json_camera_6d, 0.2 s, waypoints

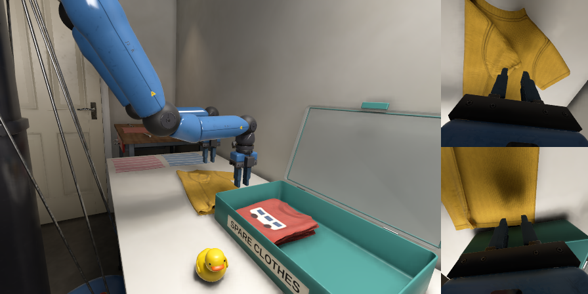R 81 138 801, -6 97 22, 86 -6 50, 30. L -58 64 1024, -6 97 22, 86 -6 50, 30. Base. Camera 1169, 6 -97 -22
{"right": {"position": [0.081, 0.138, 0.801], "rotation": [-0.500, -0.220, 0.838, 0.864, -0.064, 0.499], "gripper": 0.030}, "left": {"position": [-0.058, 0.064, 1.024], "rotation": [-0.499, -0.224, 0.837, 0.865, -0.059, 0.499], "gripper": 0.030}, "base": [0.000, 0.000, 0.000]}

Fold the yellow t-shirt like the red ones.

{"right": {"position": [0.081, 0.138, 0.801], "rotation": [-0.500, -0.220, 0.838, 0.864, -0.064, 0.499], "gripper": 0.030}, "left": {"position": [-0.041, 0.048, 1.019], "rotation": [-0.499, -0.224, 0.837, 0.865, -0.059, 0.499], "gripper": 0.030}, "base": [0.000, 0.000, 0.000]}
